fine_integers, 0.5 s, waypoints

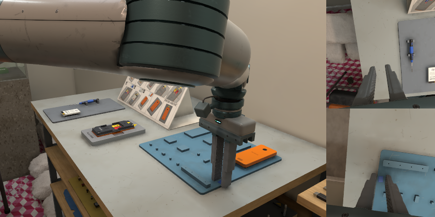R 403 -638 18, 0 0 -100, 45 89 0, 22. L 733 171 158, 0 -1 -100, -41 -91 1, 23. Base. Camera -183 -811 402, 82 47 -33, 50 -87 0
40343,-63808,1825,-7267,-30539,24,2160,73300,17130,15788,30646,-6639,-1,2257,0,0,0

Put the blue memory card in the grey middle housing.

39747,-65022,1650,-7259,-30548,26,2160,73300,17130,15785,30646,-6639,-2,2257,2,-1,-1
